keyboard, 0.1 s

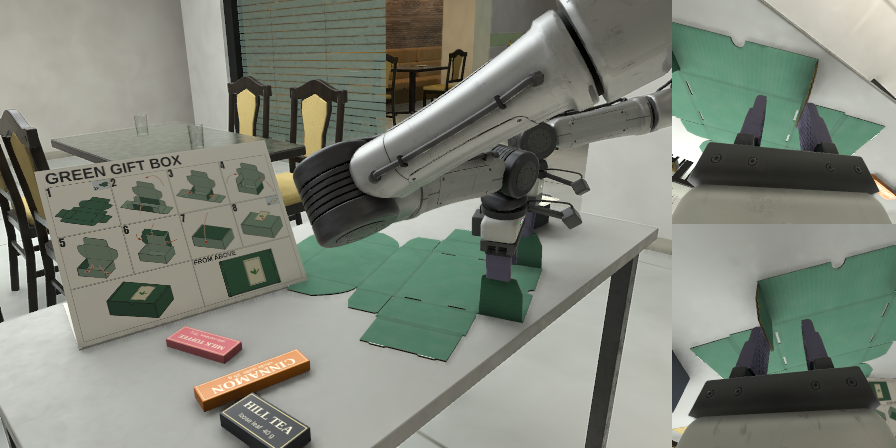R 359 369 991, -8 99 -15, -46 -17 -87, 42. L 269 369 818, 8 98 16, -46 18 -87, 42. Base. Camera 458, -1 33 94, 100 3 0

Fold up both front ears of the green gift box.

R> a5 f5 s9 k2 j1 L> d5 f6 w9 i2 l1
